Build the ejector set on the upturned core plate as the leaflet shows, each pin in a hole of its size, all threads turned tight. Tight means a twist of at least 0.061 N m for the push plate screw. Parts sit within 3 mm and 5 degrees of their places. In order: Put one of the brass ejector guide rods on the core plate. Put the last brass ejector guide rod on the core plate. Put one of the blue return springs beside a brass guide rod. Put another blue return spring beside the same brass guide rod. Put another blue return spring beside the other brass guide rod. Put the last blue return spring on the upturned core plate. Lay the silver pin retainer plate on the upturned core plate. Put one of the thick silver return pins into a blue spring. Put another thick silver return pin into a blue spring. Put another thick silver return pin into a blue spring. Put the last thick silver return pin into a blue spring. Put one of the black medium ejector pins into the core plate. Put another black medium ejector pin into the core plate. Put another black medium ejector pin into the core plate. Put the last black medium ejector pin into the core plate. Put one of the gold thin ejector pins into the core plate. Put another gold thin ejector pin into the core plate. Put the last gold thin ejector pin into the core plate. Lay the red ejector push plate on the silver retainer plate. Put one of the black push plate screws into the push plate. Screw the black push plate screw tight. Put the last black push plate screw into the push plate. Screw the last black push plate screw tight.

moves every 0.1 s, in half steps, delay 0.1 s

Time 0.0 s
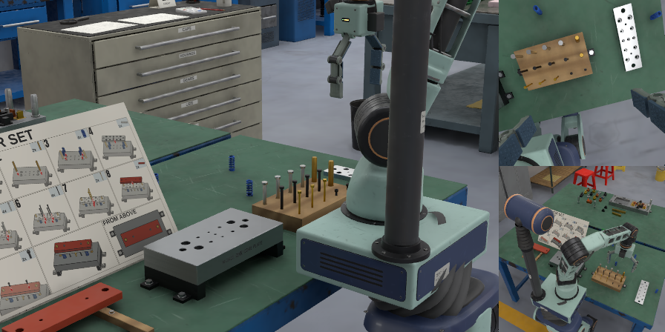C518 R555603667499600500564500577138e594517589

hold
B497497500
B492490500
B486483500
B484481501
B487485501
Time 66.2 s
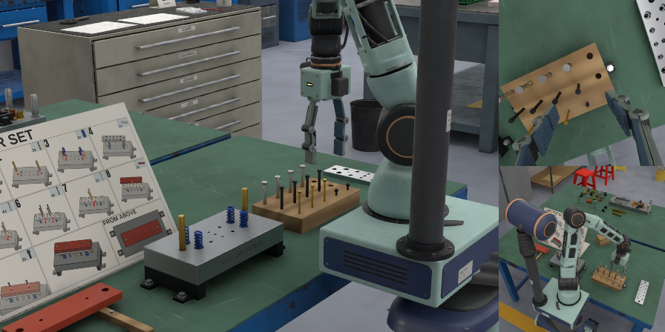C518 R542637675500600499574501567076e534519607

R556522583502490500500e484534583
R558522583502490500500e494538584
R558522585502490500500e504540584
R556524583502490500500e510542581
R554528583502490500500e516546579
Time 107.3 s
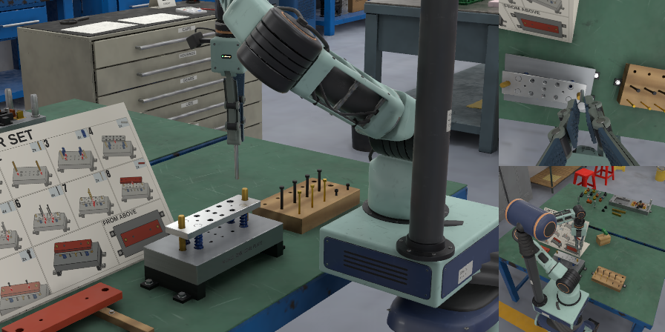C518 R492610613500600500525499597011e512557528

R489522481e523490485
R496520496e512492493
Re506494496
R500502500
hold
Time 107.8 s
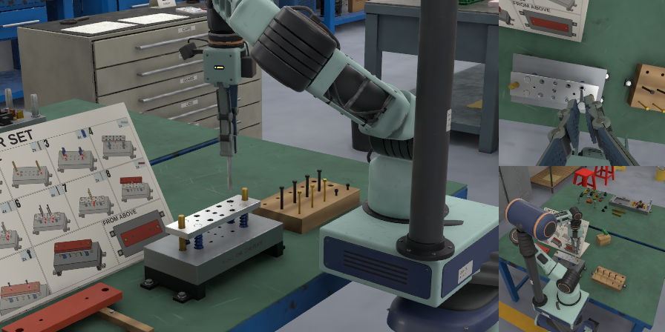C518 R490614610500600499525501597011e515555527

hold
R500510500
R500522498
R500526498
R500526500502500500500
R500522500
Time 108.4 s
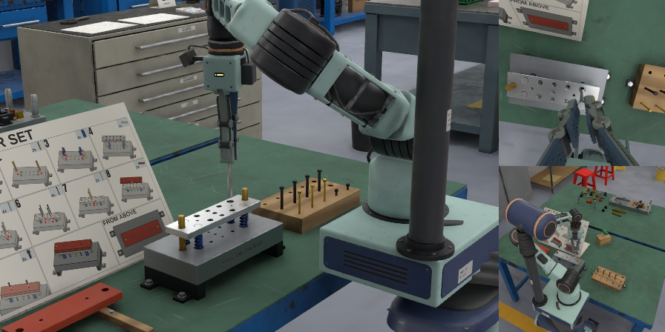C518 R490618610500600500525500597011e515556526

R500516500
R500512500
R500512500
R500508500
hold
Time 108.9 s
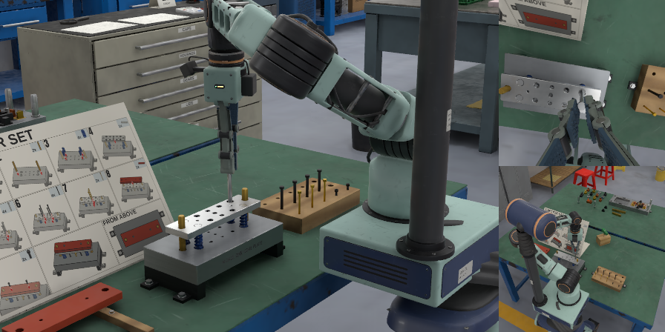C518 R490622610500600500525500597011e515557525

hold
R500512500e494510500
R500528502e490516499
R500548502e488518499
R500558502e488520497
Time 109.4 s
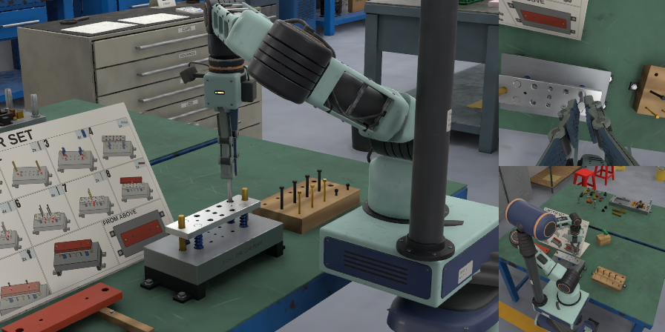C518 R490627610500600500525500597011e513560525

R500550502e490518497
R502532502e494512500
R500516500
hold
hold
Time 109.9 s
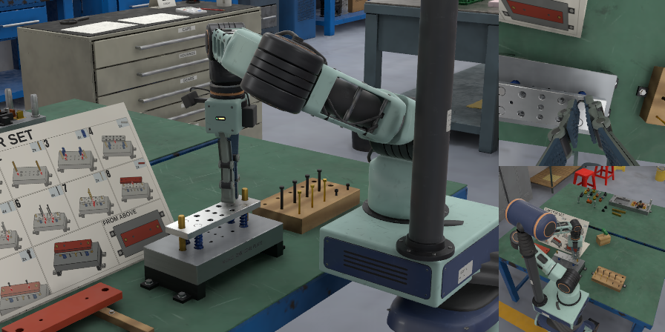C518 R490637610500600500525500597011e511563525

hold
R500498502500500500510
hold
R500500500
hold
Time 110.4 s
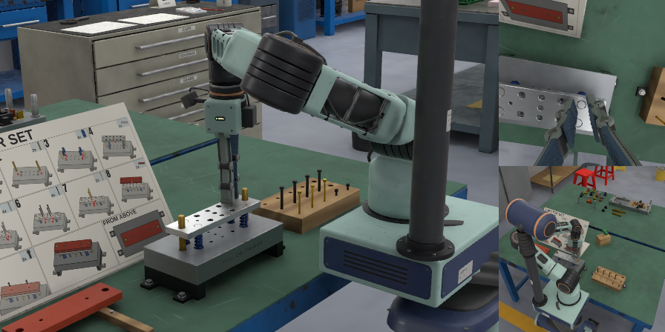C518 R490636610500600500525500597021e511563525

R500494500
R500480500
R506458506500502500500
R515436519500506500500e501474516
R528444542500514500500e484476533
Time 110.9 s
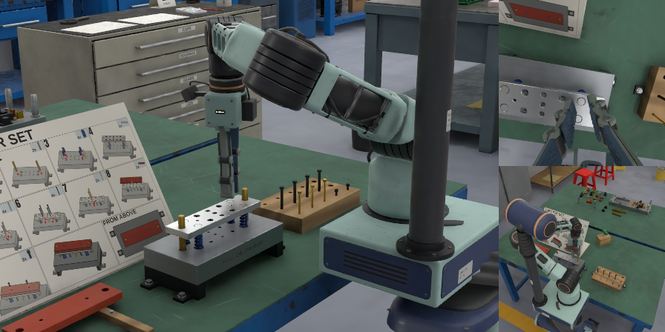C518 R490632611500600500525500597021e512561525

R547480567500524500500e463480554
R556514583498528500500e448484571
R560532587500530500500e446488583
R560538585500530498500e449492585
R562538585502530498500e451496594
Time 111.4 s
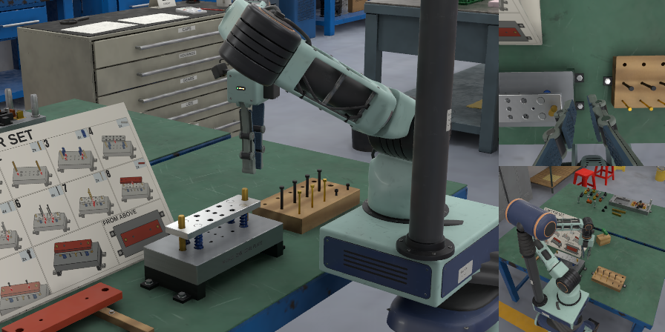C518 R504629631499600499548501588021e500555546

R554544577502526500500e457502590
R541552560502520500500e464508576
R524550537502512498500e475514549
R511542517502506498500e485514523
R504528504e492512506
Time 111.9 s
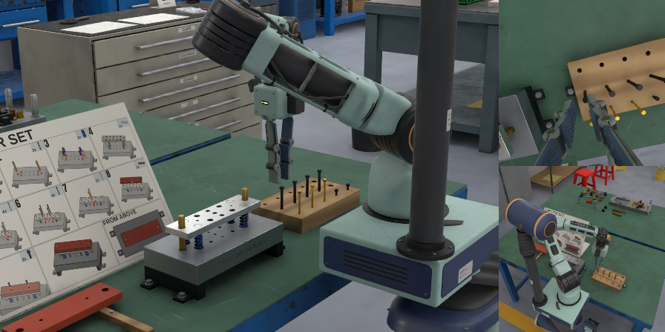C518 R515642647500600499563501577021e492556565

hold
hold
R500500500
hold
R500500500500500500479
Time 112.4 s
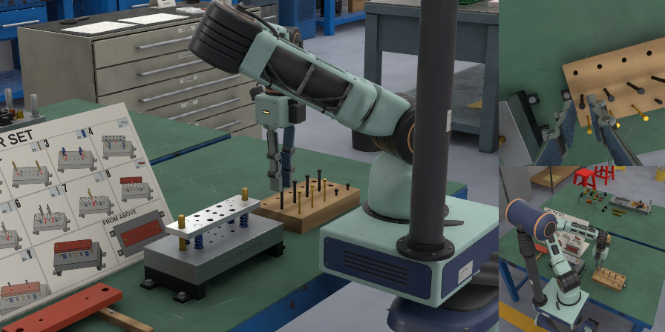C518 R515644647500600500563500577022e491557564

hold
hold
hold
hold
hold
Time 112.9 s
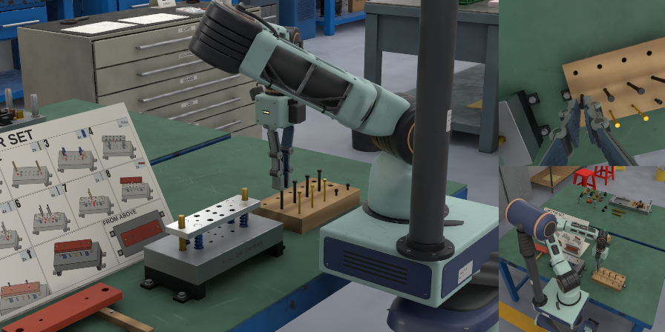C518 R515644647500600500563500577008e491557564

R500494500
R500482500
R498458498
R496432496e517480487
R491416485e519484473
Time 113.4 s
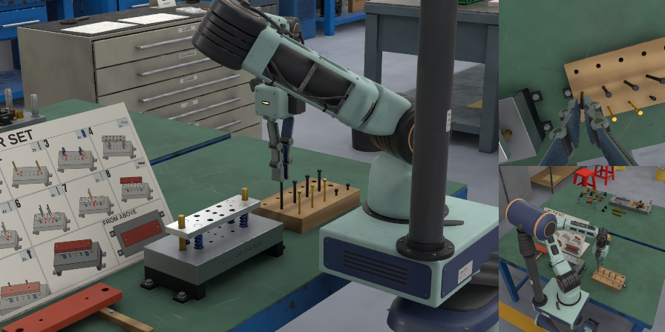C518 R515635647500600500563500577008e494554562

R482412469e524486455
R471422446e527498437
R460440428e528512421
R452456417e528524417
R448464413e530528419
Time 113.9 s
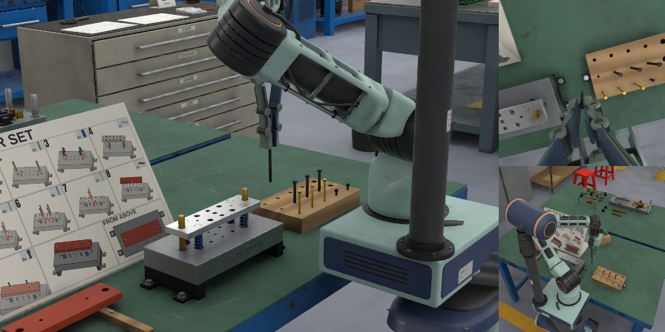C518 R506616631500600501563499577008e501555543

R449468411e548512422
R447468409e566492427
R451468411e579474438
R449466411e589464447
R451468411e582466458
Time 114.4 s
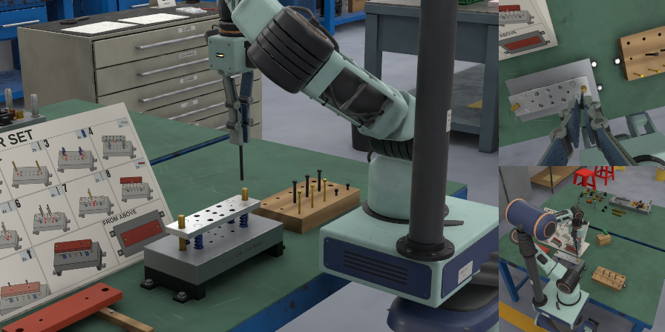C518 R493607607500600501563499577008e519554525

R451470411e572474468
R456486424e561476479
R465508440e543488484
R476526461
R485538477500500502500e499526482
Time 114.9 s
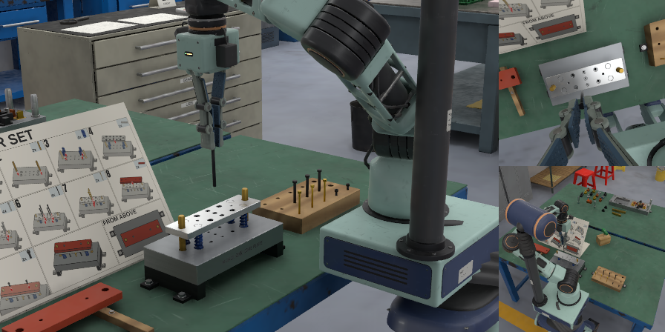C518 R482606589501600500563500577008e532550518

R493542490e489534481
R498536496e491526487
R500522500
R500510500
hold
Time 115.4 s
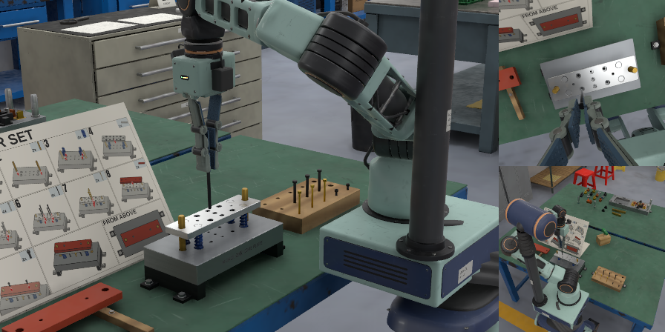C518 R481614587500600500563500577008e531556516

hold
hold
R500510500
R500520500
R500526500
R502526500
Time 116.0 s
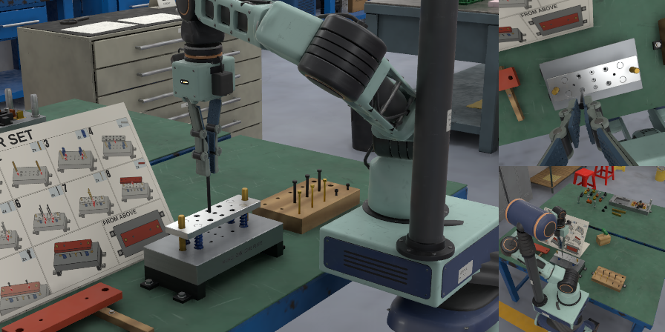C518 R481616587500600500563500577008e530557515

R502520500
R500514500
hold
hold
hold
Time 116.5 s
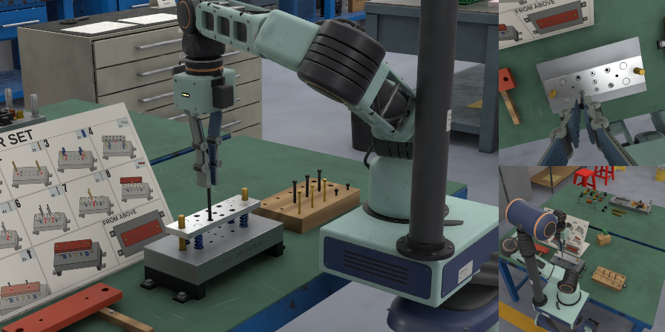C518 R481621587500600500564500577008e530558515

R500508500
R500520500
R500536500e492518494
R500548502e490522491
R500552502e490520493
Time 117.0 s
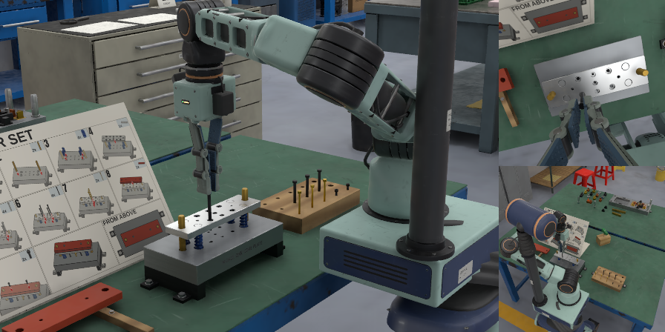C518 R481626587500600500563500577008e529561513

R500548500e494518494
R502536500e494514498
R500522500
R500512500
hold
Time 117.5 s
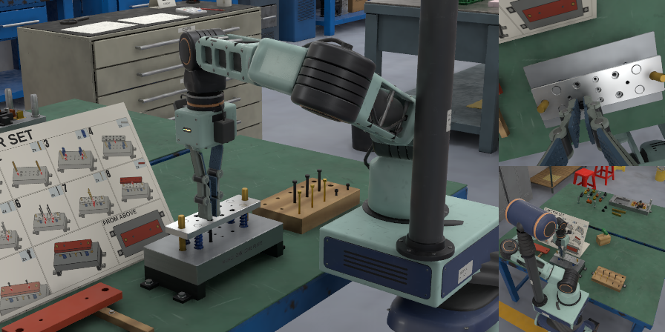C518 R481636587500600500563500577008e527564513

hold
hold
R500500500500500500510
hold
hold
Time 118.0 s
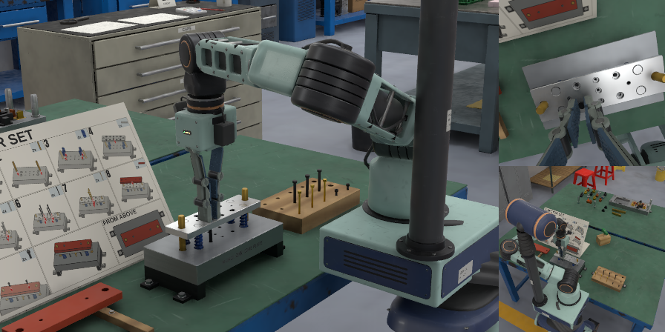C518 R481637587500600500564500577018e527564513

hold
R500492500
R500480500
R507462510
R519444529e497472518
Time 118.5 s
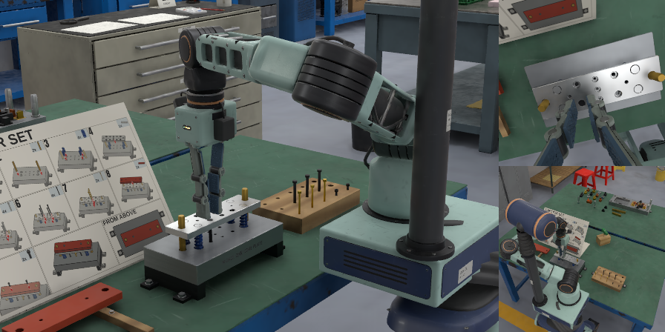C518 R482632588500600500563500577018e528562513

R531452554e485468527
R544480574e470466538
R555500591500500498503e459464550
R557508595e457466558
R555510591e457466564
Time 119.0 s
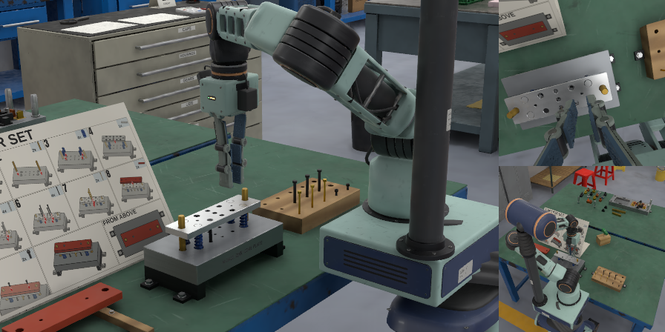C518 R494627608500600499563501577021e520552525

R557510593e456464572
R557510593e458466578
R557510595e461466588
R557510593e467468592
R557510595e471470599
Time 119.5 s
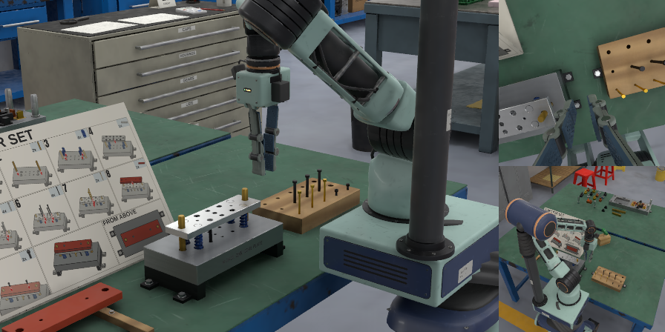C518 R510629634500600499563501577021e510541549

R555516591e477474603
R552524587e481480603
R542536570e483490589
R528550547502500500500e482502569
R515554525
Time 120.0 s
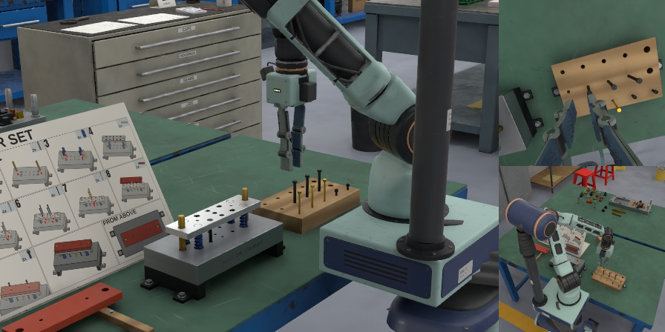C518 R522638654499600499563501577021e504536575

R503544510
R500528502
R500512500
hold
hold
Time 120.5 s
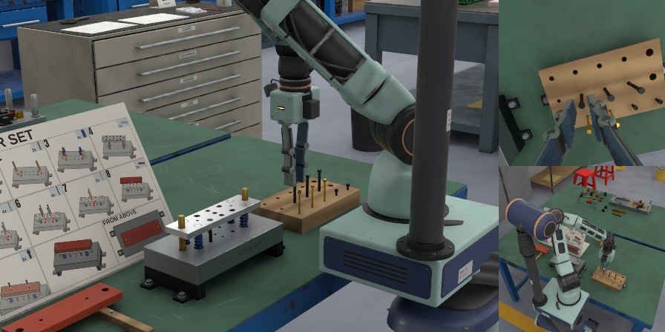C518 R523644655500600500563500577021e503537578

R500500500500500500479
hold
hold
hold
hold
hold
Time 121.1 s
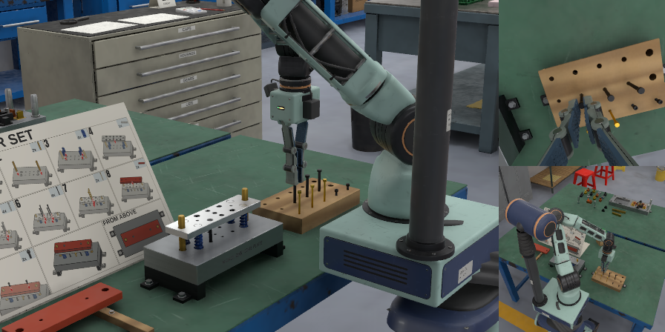C518 R523644655500600500563500577008e503537579

R500498500
R500488500
R500474500
R498448498
R494428494e514492465
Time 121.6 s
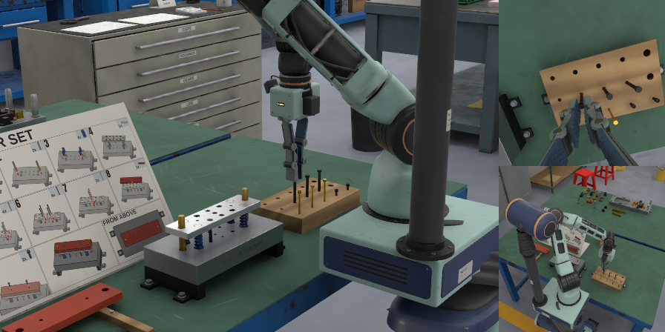C518 R523640655500600500563500577008e505536576

R483418477e513498447
R470422460
R455440440
R446464427
R440476421e511532412
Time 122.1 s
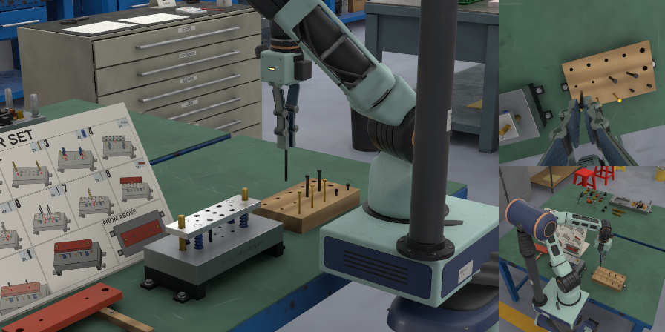C518 R517622647499600501563500577008e509536561

R438480419e510538416
R438482419498500500500
R438482417
R438482417
R440484419e523532443
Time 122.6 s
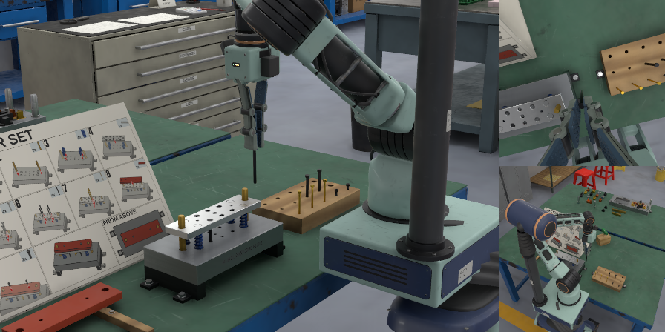C518 R499615623500600501563499577008e515547535

R438482419e521532449
R440482419e522528455
R440482419e522524461
R442486423e520522467
R451496435e515518477
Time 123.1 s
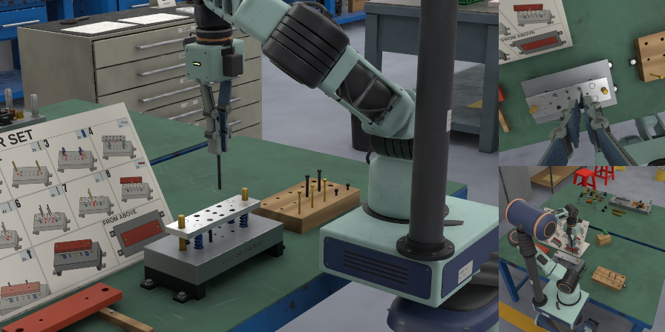C518 R482610601500600501563499577008e521555522

R462510452e509518482
R477520471e503514488
R492522492
R498516500
hold
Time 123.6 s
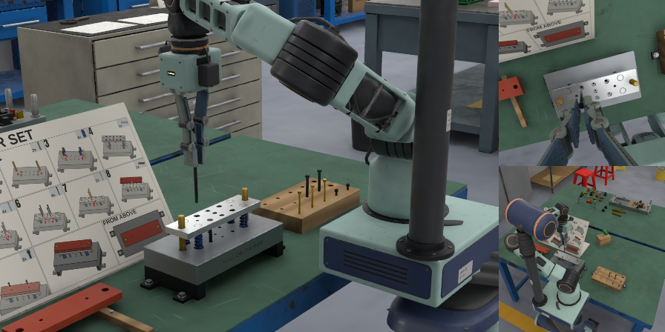C518 R476614592500600500563500577008e522558519

R500500500
hold
R500500500
R500510500
R500520502
R498526502
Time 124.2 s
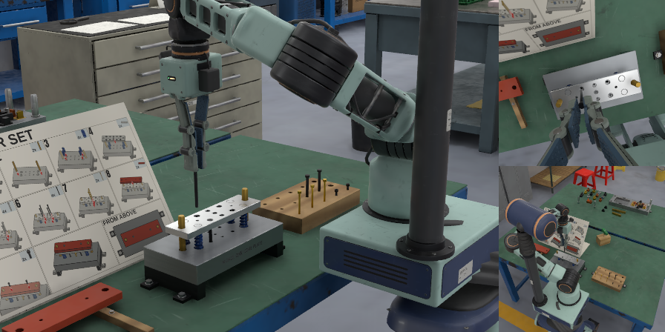C518 R476616592500600500563500577008e521559519

R500526500
R500520500
R500512500
R500506500
hold
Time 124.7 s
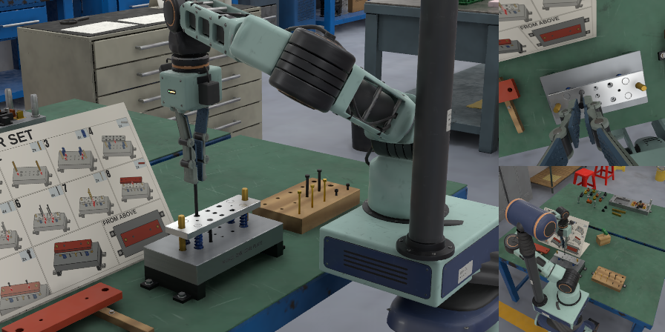C518 R475621592500600500563500577008e521561518

hold
R500510500
R500520500e496516494
R500534500e494522492
R500546500e494520492
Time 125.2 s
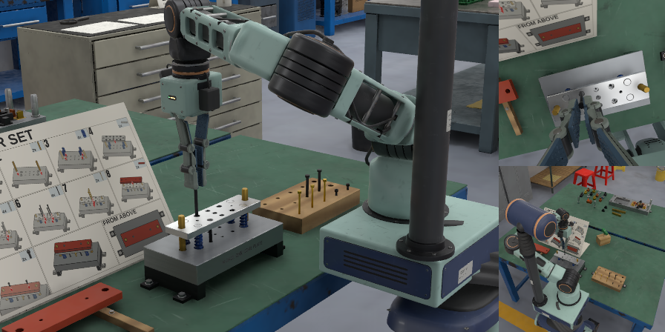C518 R475625592500600500563500577008e520563518

R500550500e494520492
R500548500e494522492
R500536500
R500524500
hold
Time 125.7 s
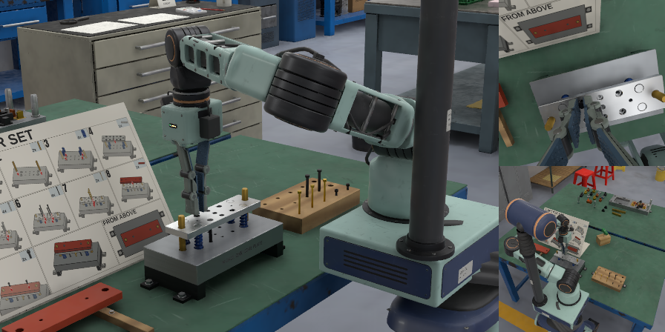C518 R476636592500600500564500577008e519568516

R500502500
hold
hold
R500500500500500500510
hold
hold
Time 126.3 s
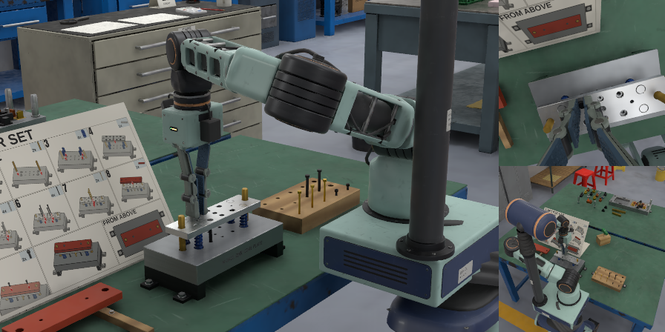C518 R476636592500600500563500577016e519568516

hold
R500494500
R500480500
R506462508
R519446525
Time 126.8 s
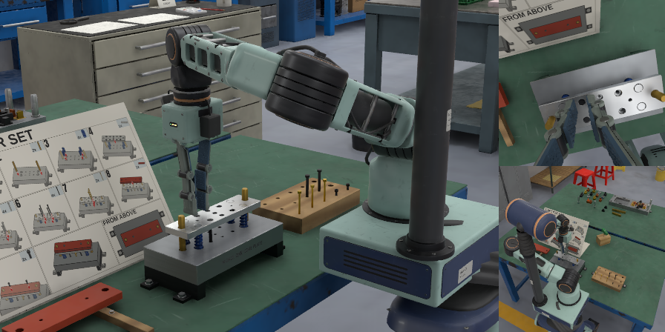C518 R476632593500600500563500577018e519565517

R534452546e491470524
R551478567e478476531
R560500579500500500503e470474540
R564510585e465472548
R564512583e463472554
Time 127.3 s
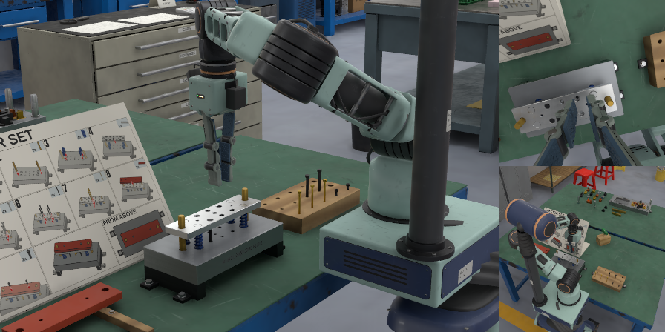C518 R489627611499600499564501577022e514557527

R564512583e463472560
R564512583e464472568
R566514584e466470576
R564512583e468470582
R564512583e471472589
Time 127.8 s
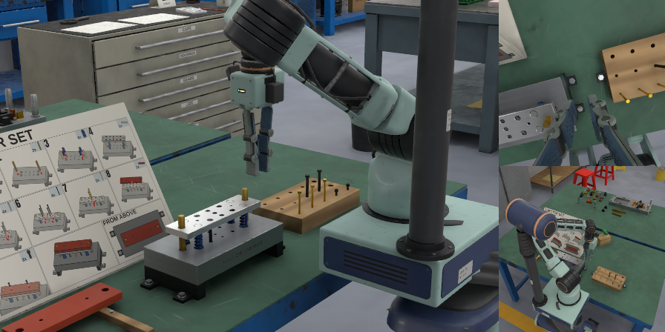C518 R507630634499600499563501577021e504548548

R564512585e477474595
R564512585e483476599
R564512585e487480603
R562516583502500498500e491484604
R552528569e495492592
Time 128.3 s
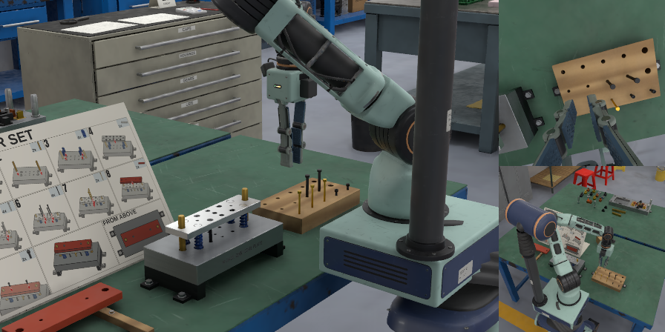C518 R524634657499600499563501577021e500541577

R536544548e492504570
R521548529
R507540512
R502526502
hold
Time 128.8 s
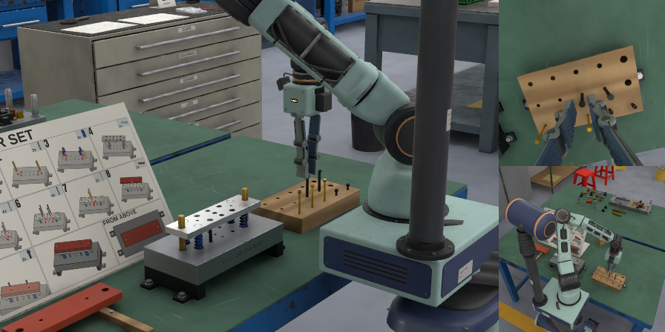C518 R530644664500600500564500577021e498542589

hold
hold
hold
R500500500500500500479
hold
